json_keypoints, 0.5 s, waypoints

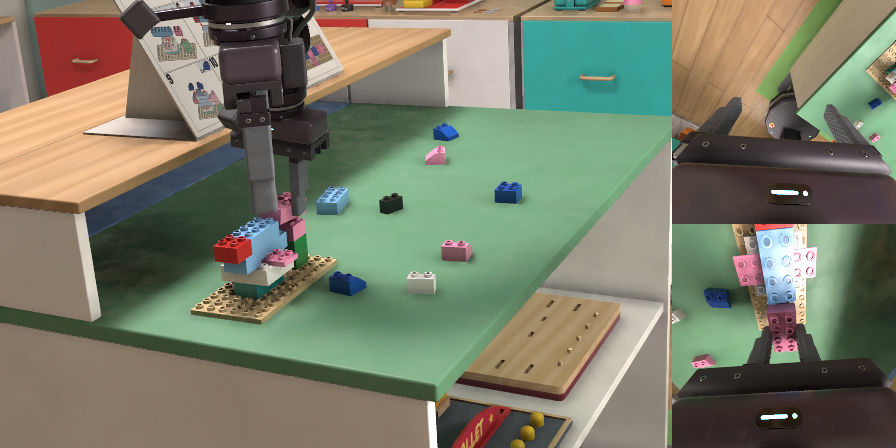R 578 -103 94, 7 -13 -99, 95 -28 10, 31. L 492 283 246, 0 0 -100, 26 -97 0, 110. Base. Camera 241 1167 519, 20 -92 -33, -98 -18 -8
{"right": {"points": [570.3, -87.7, 212.7, 554.3, -96.0, 91.4, 602.5, -110.3, 96.6]}, "left": {"points": [491.9, 283.1, 366.2, 509.1, 219.8, 246.6, 475.6, 345.5, 245.9]}, "base": [0.0, 0.0, 0.000]}

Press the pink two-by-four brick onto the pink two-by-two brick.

{"right": {"points": [570.1, -84.6, 208.2, 568.2, -97.1, 88.4, 588.2, -103.0, 90.5]}, "left": {"points": [491.9, 283.2, 366.3, 509.1, 220.0, 246.6, 475.6, 345.6, 246.0]}}
